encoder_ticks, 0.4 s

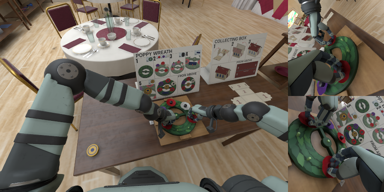R joints 124 86 46 129 44 9 -84, 404 -287 45, -1 1 -100, 85 52 -1, 14, tips 13 27 104, 21 52 105, 5 53 104, -8 35 49. L joints 113 -2 58 108 24 13 -49, 378 -141 46, 0 0 -100, -39 92 0, 14, tips 12 -26 105, 20 -53 105, 5 -53 106, -8 -35 50. Torso joints 678. Base. Camera 128 -6 605, 62 -3 -79, -5 -100 0
3463,3022,2572,3512,2552,2151,1096,14,13,27,104,21,52,105,5,53,104,-8,35,49,3335,2021,2708,3278,2326,2190,1490,14,12,-26,105,20,-53,105,5,-53,106,-8,-35,50,678,0,0,2048

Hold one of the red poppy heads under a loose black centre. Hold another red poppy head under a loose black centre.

3462,3022,2571,3510,2550,2151,1094,28,13,19,104,21,59,105,5,58,104,-8,35,49,3333,2020,2708,3277,2326,2190,1490,30,13,-17,104,20,-61,105,5,-60,105,-8,-34,54,678,0,0,2048
